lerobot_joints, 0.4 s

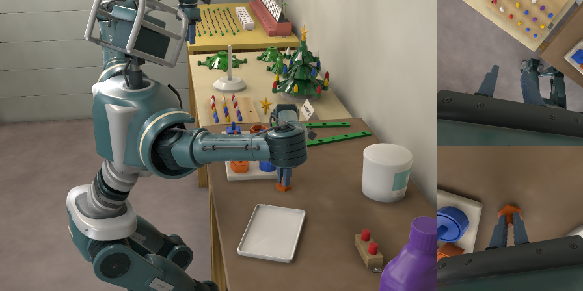R joints 115 56 -115 122 -81 80 -128, 382 -225 26, 0 0 -100, 17 -99 0, 12. L joints -9 125 27 84 124 -107 10, 379 443 283, -1 0 -100, 0 -100 0, 40. Torso joints 259. Base. Camera -409 -1443 862, 39 81 -45, 90 -44 -1
{"right_j1.pos": 114.5, "right_j2.pos": 56.1, "right_j3.pos": -114.7, "right_j4.pos": 121.8, "right_j5.pos": -80.7, "right_j6.pos": 79.7, "right_j7.pos": -127.9, "right_grip.pos": 11, "left_j1.pos": -9.2, "left_j2.pos": 125.3, "left_j3.pos": 26.8, "left_j4.pos": 83.7, "left_j5.pos": 124.4, "left_j6.pos": -106.7, "left_j7.pos": 10.2, "left_grip.pos": 37, "t1.pos": 258.9, "forward.pos": 0.0, "left.pos": 0.0, "turn_left.pos": 0.0}

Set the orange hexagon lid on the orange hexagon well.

{"right_j1.pos": 119.0, "right_j2.pos": 52.0, "right_j3.pos": -112.0, "right_j4.pos": 119.1, "right_j5.pos": -74.2, "right_j6.pos": 82.9, "right_j7.pos": -124.8, "right_grip.pos": 8, "left_j1.pos": -9.2, "left_j2.pos": 125.3, "left_j3.pos": 26.8, "left_j4.pos": 83.7, "left_j5.pos": 124.4, "left_j6.pos": -106.7, "left_j7.pos": 10.2, "left_grip.pos": 37, "t1.pos": 259.3, "forward.pos": 0.0, "left.pos": 0.0, "turn_left.pos": 0.0}
